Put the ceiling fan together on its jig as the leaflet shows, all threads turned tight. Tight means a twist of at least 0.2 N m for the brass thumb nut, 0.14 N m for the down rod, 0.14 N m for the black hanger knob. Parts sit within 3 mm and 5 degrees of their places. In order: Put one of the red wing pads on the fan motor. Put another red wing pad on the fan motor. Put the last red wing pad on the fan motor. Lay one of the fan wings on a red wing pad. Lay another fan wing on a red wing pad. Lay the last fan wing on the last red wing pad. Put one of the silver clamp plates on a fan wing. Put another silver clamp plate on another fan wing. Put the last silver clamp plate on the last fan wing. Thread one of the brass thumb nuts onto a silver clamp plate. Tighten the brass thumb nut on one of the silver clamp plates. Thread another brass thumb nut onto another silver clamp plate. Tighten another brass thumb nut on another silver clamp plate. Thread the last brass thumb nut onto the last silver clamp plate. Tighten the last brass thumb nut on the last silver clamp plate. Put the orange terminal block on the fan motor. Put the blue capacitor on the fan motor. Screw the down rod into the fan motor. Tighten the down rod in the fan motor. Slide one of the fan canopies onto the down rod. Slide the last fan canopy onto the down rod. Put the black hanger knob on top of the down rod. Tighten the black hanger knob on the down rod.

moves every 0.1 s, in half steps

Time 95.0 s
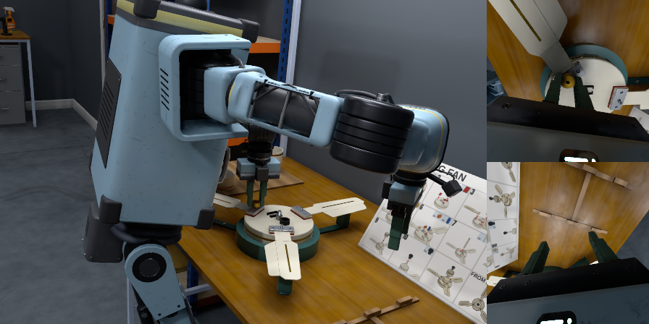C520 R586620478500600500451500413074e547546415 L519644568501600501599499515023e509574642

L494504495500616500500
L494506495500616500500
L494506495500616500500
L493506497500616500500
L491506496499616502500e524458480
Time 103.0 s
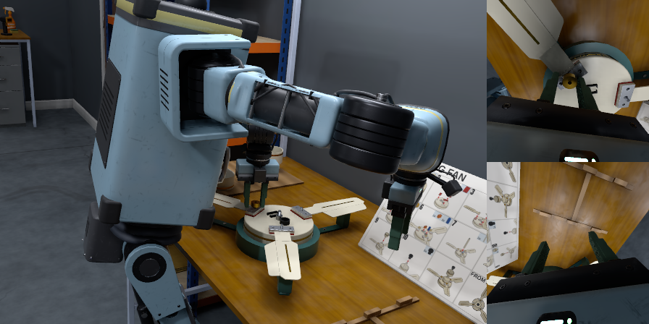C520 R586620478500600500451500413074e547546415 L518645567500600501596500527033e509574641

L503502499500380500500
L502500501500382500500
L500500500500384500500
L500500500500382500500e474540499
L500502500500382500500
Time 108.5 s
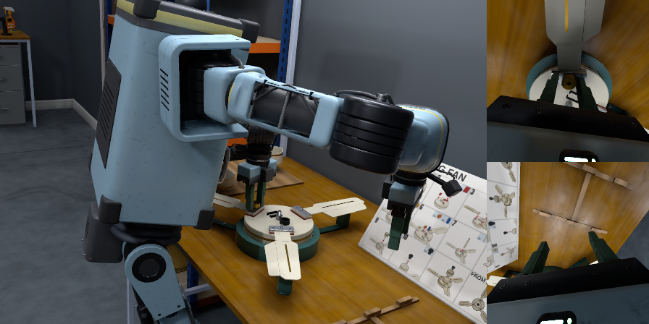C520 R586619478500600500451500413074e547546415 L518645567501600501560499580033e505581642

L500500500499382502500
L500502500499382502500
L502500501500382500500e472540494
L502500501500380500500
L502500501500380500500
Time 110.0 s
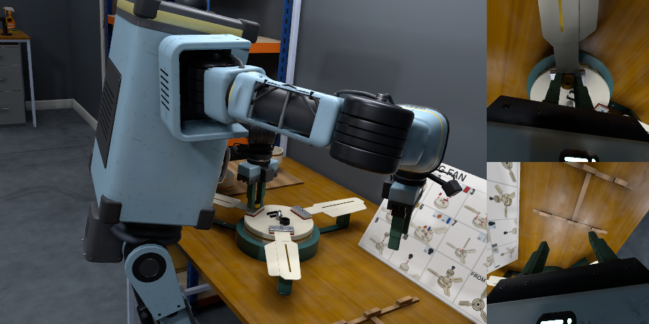C520 R586620478500600500451500413074e547546415 L518646568500600501580499561023e506579642

L495502496500618500500
L495502496500620500500e529454489
L495502496500620500500
L494502495500620500500
L494502495500620500500
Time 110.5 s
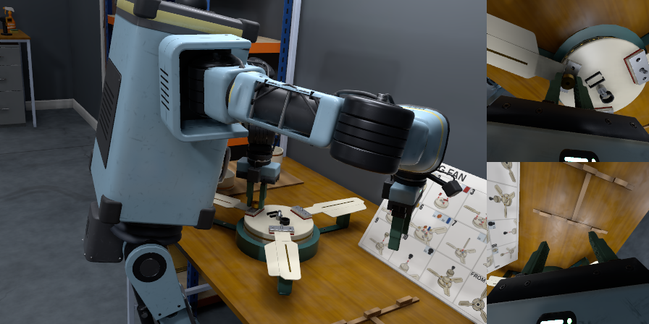C520 R586620478500600500451500413074e547546415 L519646568501600501589500455023e513568640

L492502494500620500500
L491502496499620502500
L491502496499622502500e523454478
L489504495499620502500
L488504497499620502500
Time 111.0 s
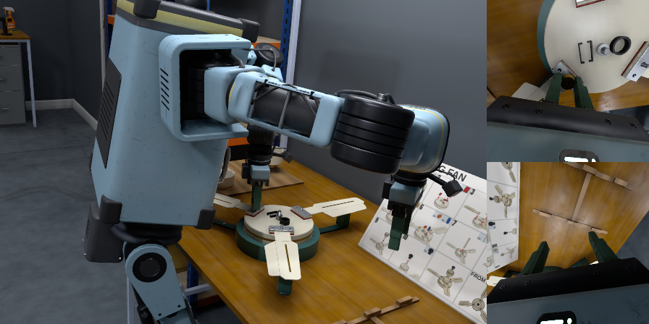C520 R587620478500600500451500413074e547546415 L519645567501600501498501400023e519555635

L488504497499620502500
L488504497501620503500
L488504497501618503500
L487504499501620503500
L487504499501612503500
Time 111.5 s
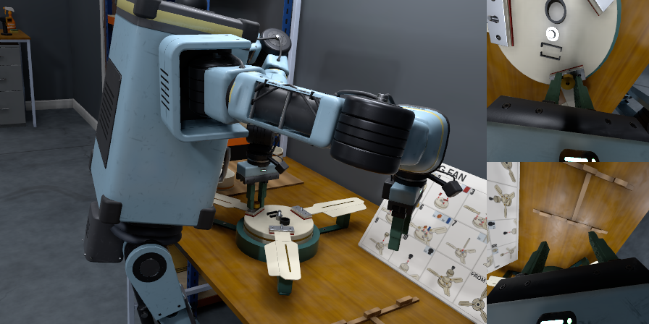C520 R587620478500600500451500413074e547546415 L519645567502600501409502458023e523544627

L487504499501570503500
hold
hold
hold
L489504500501450503510
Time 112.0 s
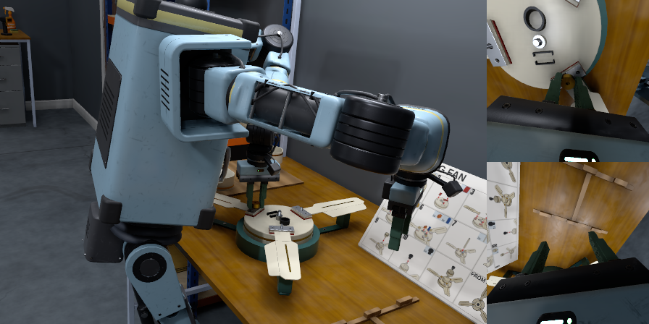C520 R587620478500600500451500413074e547546415 L519645567502600501404502473023e524541625

L489504500501400503500
L492504499499382502500
L498500499500380500500
L498500499500380500500
L501500498500380500500e483540523
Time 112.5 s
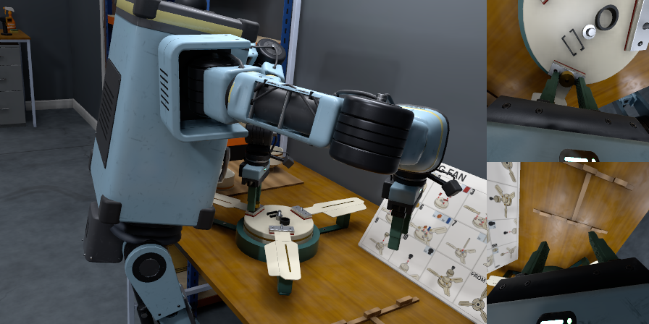C520 R586620478500600500451500413074e547546415 L518646567500600501480501402033e520552633

L503500499500380500500
L502500501502382501500
L500502500502382501500
L502500501500380500500
L502500501500380500500e479540517
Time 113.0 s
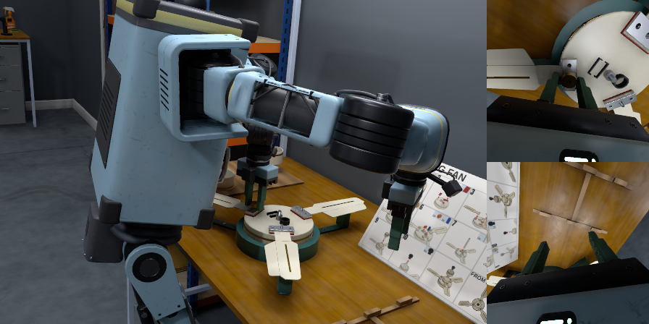C520 R586620478500600500451500413074e547546415 L518646567500600501580501440033e515564638

L500500500500382500500
L501500498500382500500
L501500498500382500500
L500500500500382500500
L502500501500380500500e476540505
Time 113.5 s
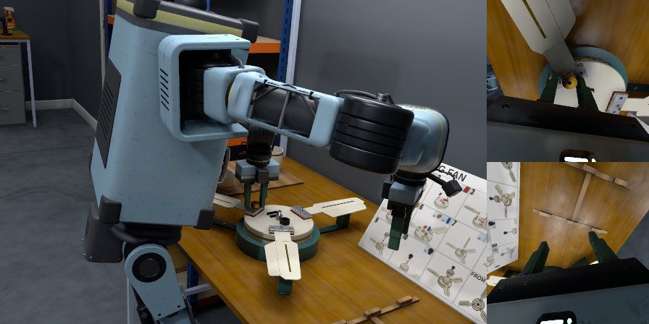C520 R586620478500600500451500413074e547546415 L518646567500600501589499545033e508576641

L502500501500380500500
L502502501500380500500
L500502500500382500500e472542499
L500500500500382500500
L500500500500382500500
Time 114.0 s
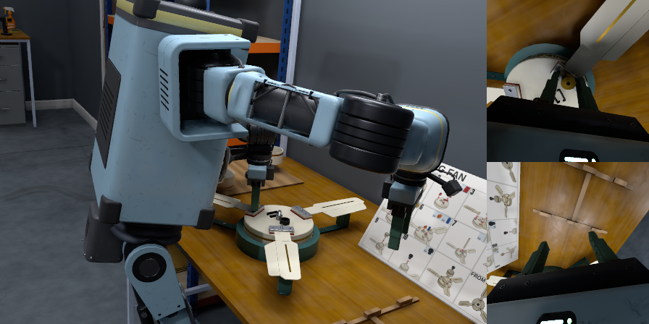C520 R586620478500600500451500413074e547546415 L518646567500600501498499600033e501588641

L500500500500382500500e470544493
L502500501500380500500
L502500501500398500478
L500500500500480500500e496504500
L498500499500570500500
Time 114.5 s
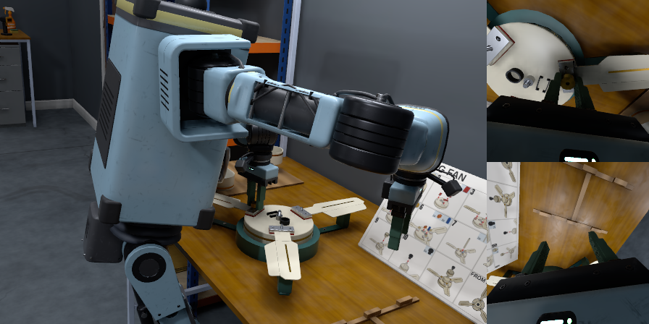C520 R586619478500600500451500413074e547546415 L518646567500600501441499581023e494597640

L500500500500612500500
L498500499500618500500e533454508
L499500497500620500500
L499502497500620500500
L499502497500620500500e530454500
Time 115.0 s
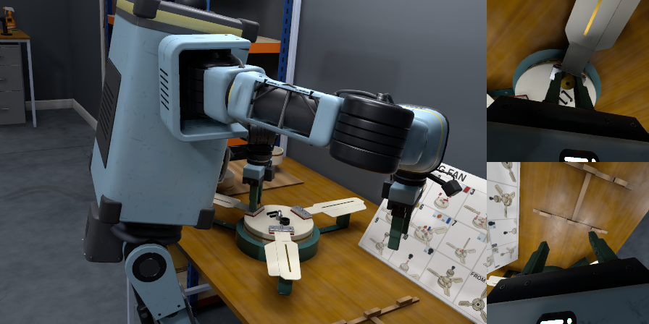C520 R586620478500600500451500413074e547546415 L518646567500600501546499589023e503585642

L497502497500620500500
L497502497500620500500
L495502496500620500500
L495502496500620500500e530456492
L495502496500620500500
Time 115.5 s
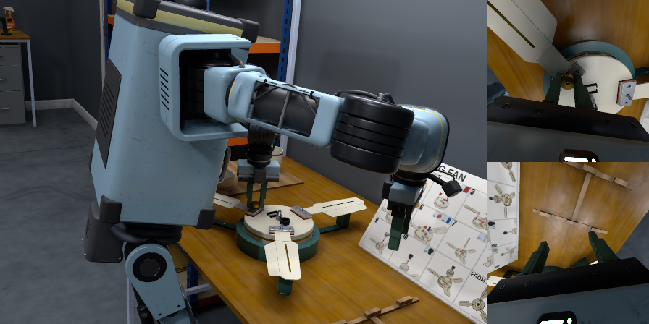C520 R586620478500600500451500413074e547546415 L519646568501600502600499497023e510572641

L494502495500620500500
L494502495499618502500
L492502494499620502500
L491504496499622502500e524454480
L491504496499622502500
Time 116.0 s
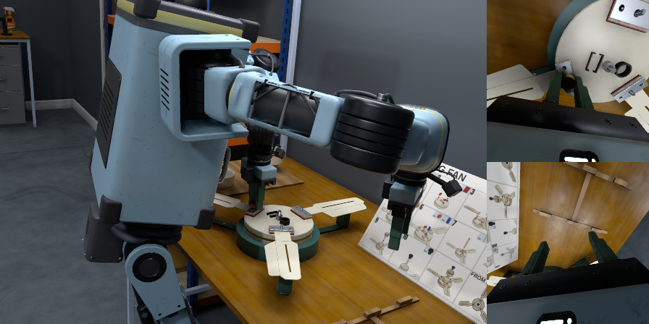C520 R587620478500600500451500413074e547546415 L519646568501600501541501409023e517560637

L489504495499620502500
L488504497499620502500
L488504497499620502500
L488504497501620503500
L487504499501620503500
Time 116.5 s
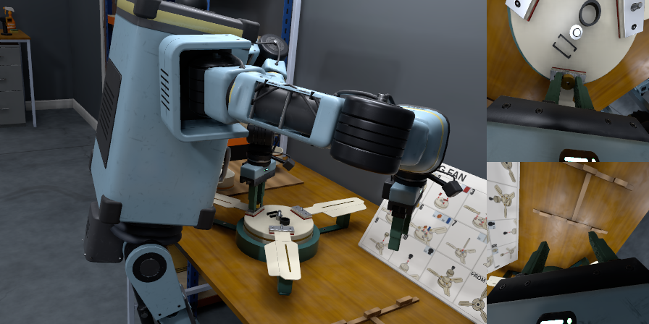C520 R587620478500600500451500413074e547546415 L519646567501600501436502423023e522549631

L487504499499620502500
L487506499499612502500
L487506499501570503500
hold
hold
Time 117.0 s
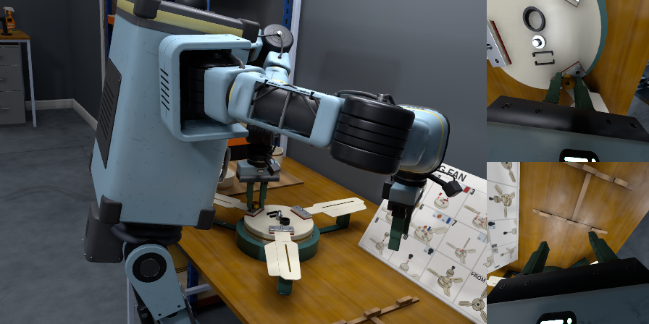C520 R587620478500600500451500413074e547546415 L519646567502600501402502478023e524541624

hold
L487506499501524503500
L487506499501542503500
L487506499498532504500
hold
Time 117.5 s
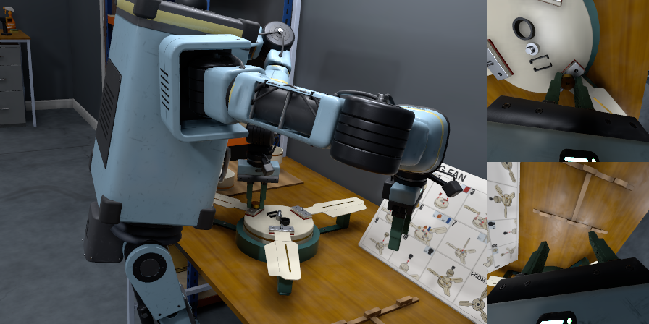C520 R587620477500600500451500413074e547546415 L519646567502600501400502499023e525539623

hold
hold
L489504500501456503510
L489504500501414503500
L489504500499398502500
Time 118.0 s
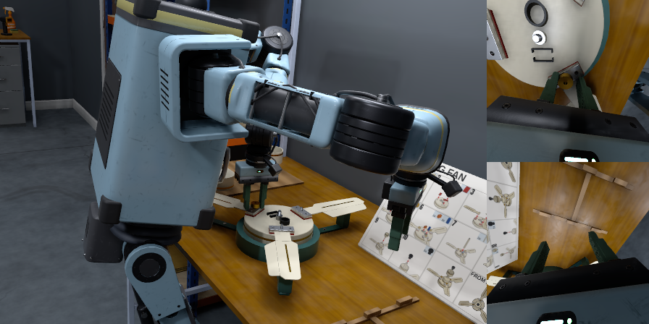C520 R586620477500600500451500413074e547546415 L518646567501600501408501460033e524542625

L498500499499396502500
L498500499499396502500
L495502502501394503500
L498502499502396501500
L500502500502412501478
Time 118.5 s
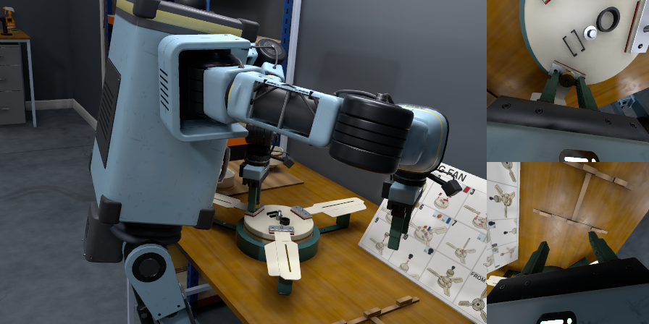C520 R586619478500600500451500413074e547546415 L518646567500600501480501402032e520552633

L500502500500490500500
L499500497498572499500e513468482
L498502495498614499500
L498502495499622502500
L496502494499624502500
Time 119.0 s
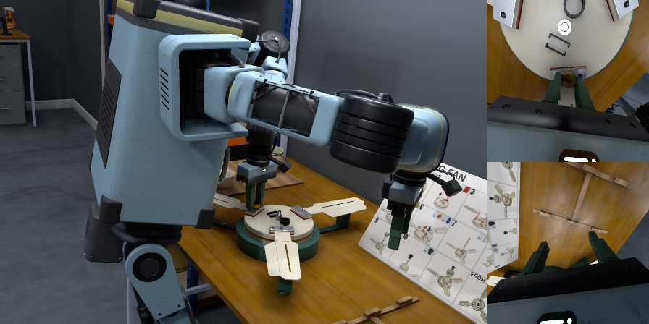C520 R586620478500600500451500413074e547546415 L519646568501600502421502439024e523546629

L495502491497616501500
L493502490497574503500
L491502491
L491502491497510501500
hold
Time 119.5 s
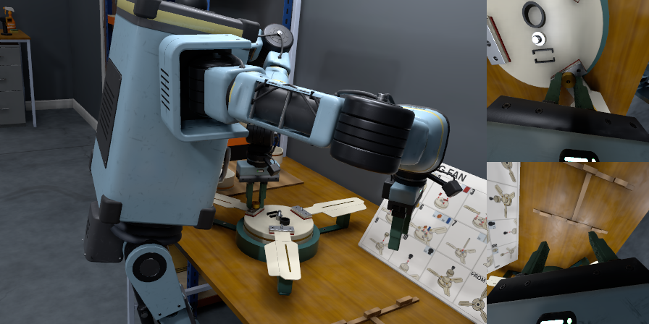C520 R587620478500600500451500413074e547546415 L519646568501600502403502478023e524540624

hold
L491502491499528502500
L491502491498546504500
L489502491497536503500
hold
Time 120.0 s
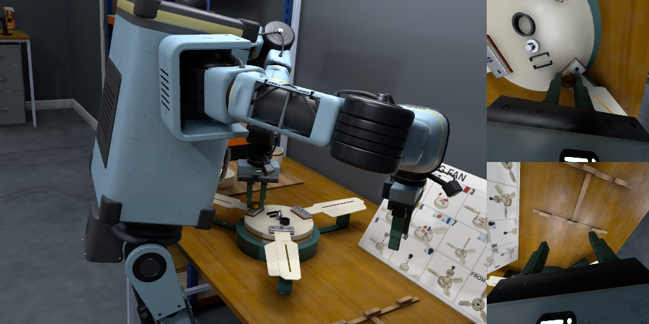C520 R587620478500600500451500413074e547546415 L519646568501600502400501497023e525538622

hold
L489500491499466502510
L489500491499422502500
L497500497498404499500
L497500501497400501500
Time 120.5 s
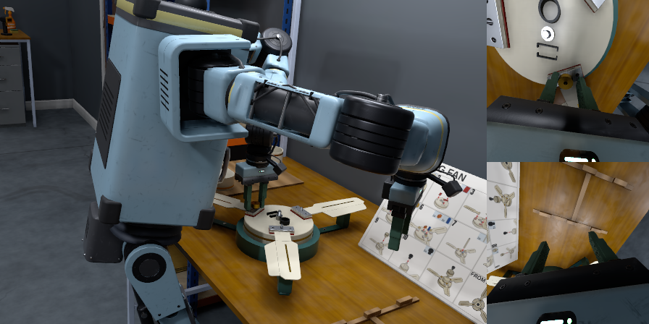C520 R586620477500600500451500413074e547546415 L518646567501600501417502444033e524544626

L495498502499400502500
L497498501502400501500
L501500498500400500500
L503500499500414500478
L500500500500490500500
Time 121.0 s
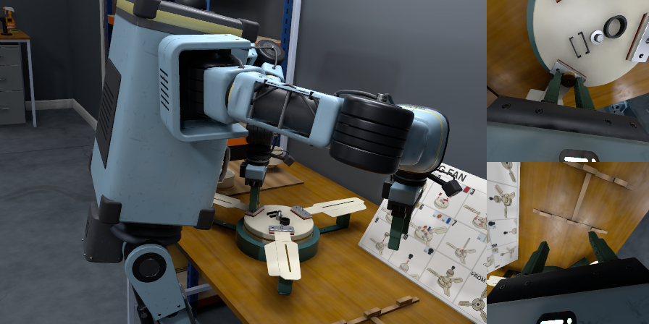C520 R586620478500600500451500413074e547546415 L518646568500600501485501401025e520553634

L498500495497574501500
L497500497500614500500
L498500495498622499500
L497500492497624501500
L494500493497616503500
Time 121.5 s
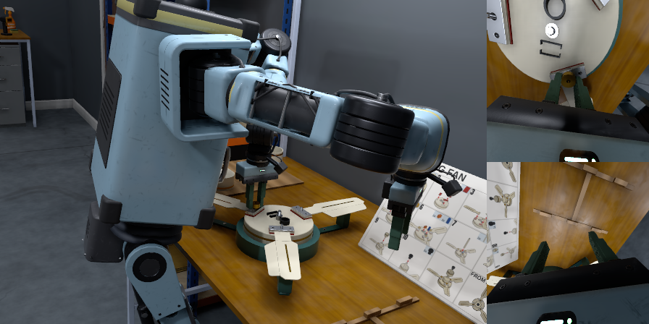C520 R587620478500600500451500413074e547546415 L519646568501600502409502460024e523544628

L493500492498578504500
L490498493499532502500
hold
hold
L490500493498528504500
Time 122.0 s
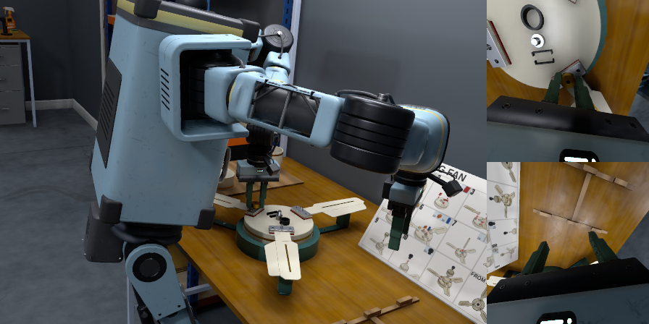C520 R587620478500600500451500413074e547546415 L519646568501600502402502483025e524541625

L490500493498548504500
L489500495499536502500
hold
hold
L488500497498502504510
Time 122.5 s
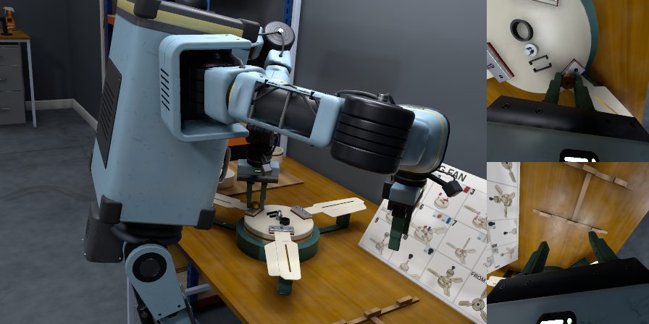C520 R587620478500600500451500413074e547546415 L519646567502600502400501503024e525539622

hold
hold
hold
L497494501
L497470503500496500500
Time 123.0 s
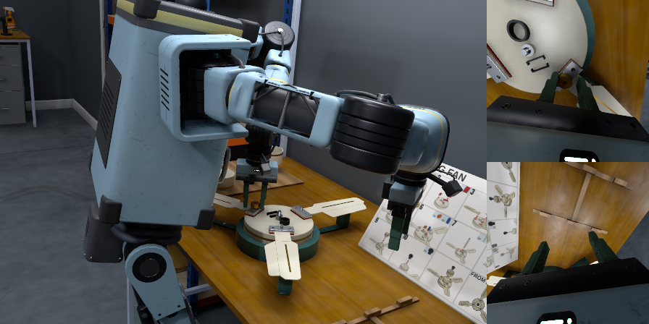C520 R586620478500600500451500413074e547546415 L518645567500600501400500503034e525538622

L496446509500488500500
L495446540500464500500
L495460570500444500500
L493482574499446502500
L496498564501458503500
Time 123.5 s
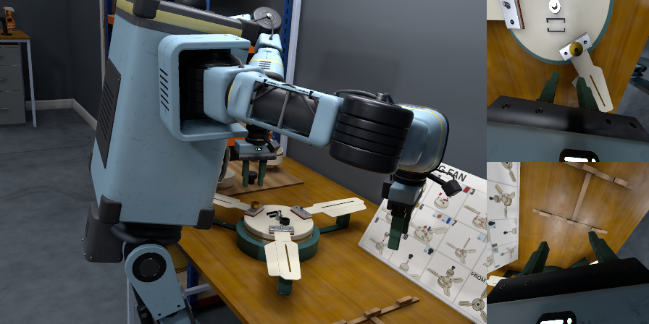C520 R586620478500600500451500413074e547546415 L516634581500600500406500465034e517530637

L495506559502462501500
L495508566500460500500e443526578
L489510583500450500500e411554607
L483512597500442500503e382568616
L480514603501438498500e365566602
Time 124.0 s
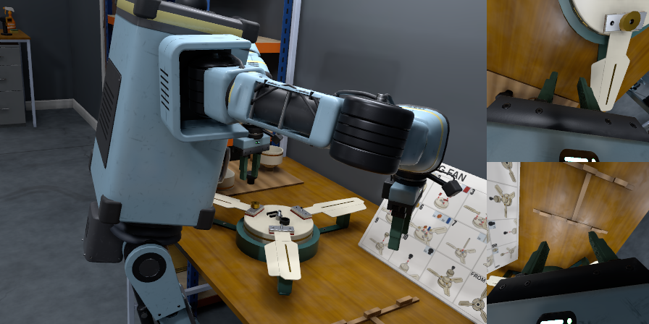C520 R586620478500600500451500413074e547546415 L513637603499600500432500427037e496539661

L480514603503436499500e359558581
L478512602502438501500e359544560
L476516603500438500500e368530542
L475516605500438500500e380512528
L477514601502440501500
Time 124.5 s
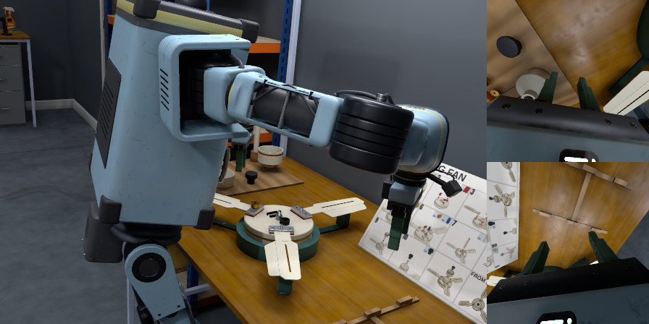C520 R586620478500600500451500413074e547546415 L506641631499600500485500401037e459549677

L479512591502444501500
L481510581500448500500e422508503
L481510581500450500500
L480512585502450501500
L479514591502444501500
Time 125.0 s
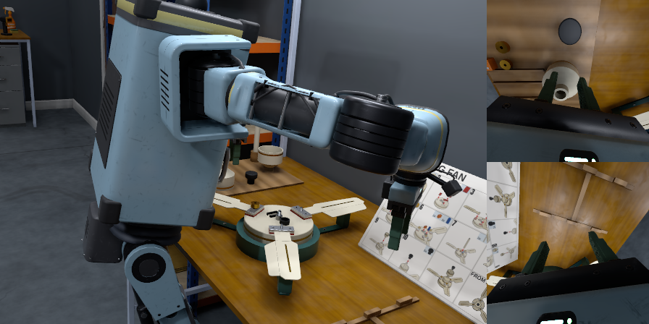C520 R586620478500600500451500413074e547546415 L500644655499600500534500406037e439550677

L476518599502440501500
L474520602500436500500
L475524600500436500500
L476530599502436501500
L477534591502438501503
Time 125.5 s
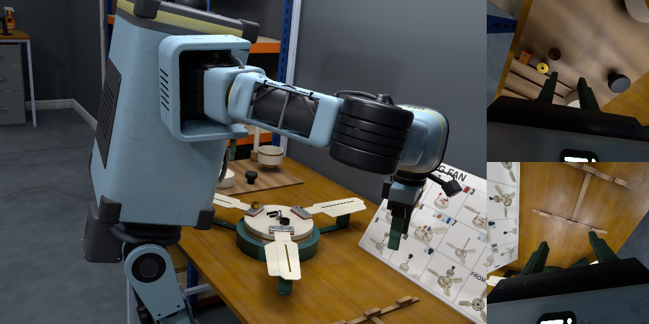C520 R586620478500600500451500413074e547546415 L492651682499600500582500442037e431550676

L483540567500448500500
L490542542501462498500
L494526519503480499500
L498508505
hold
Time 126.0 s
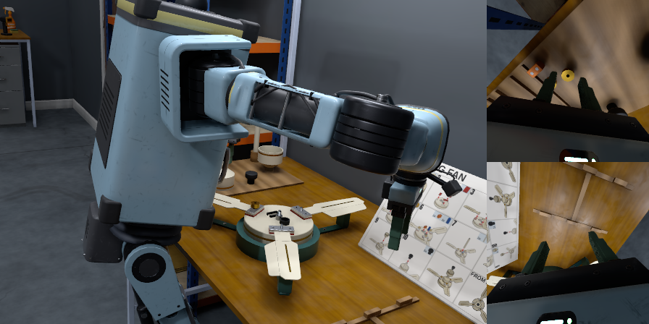C520 R586620478500600500451500413074e547546415 L490657690500600500593500464040e433552677

hold
hold
hold
L500514500499500502500
L501528498
L498532499e525504502
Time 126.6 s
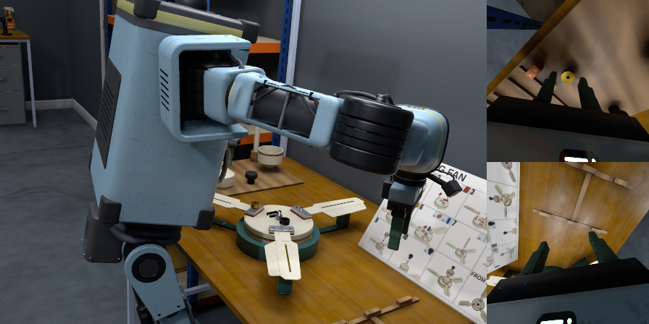C520 R586620477500600500451500413074e547546415 L490660690499600500593501463040e436553677

L500524500498500499500
L502512501
hold
hold
L500500500500500500471
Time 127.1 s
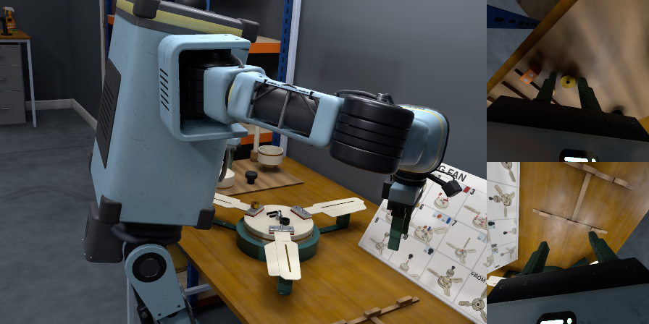C520 R586620478500600500451500413074e547546415 L490664690500600499593500463040e438554677

hold
hold
hold
hold
hold
L502472496500492500500
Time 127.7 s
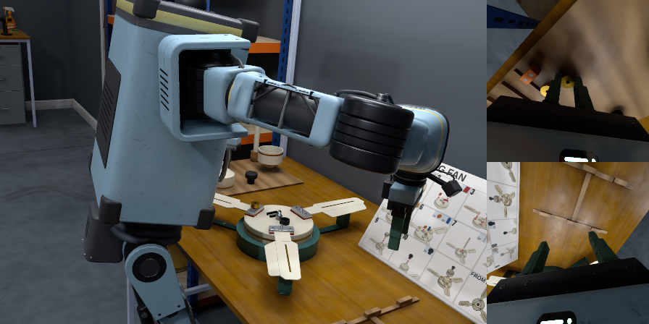C520 R586620478500600500451500413074e547546415 L490663690499600499593500464023e438554677

L509448489502484501500
L527444464502468501500
L546454437500450500500
L558462423500444500500
L558472419499444502500
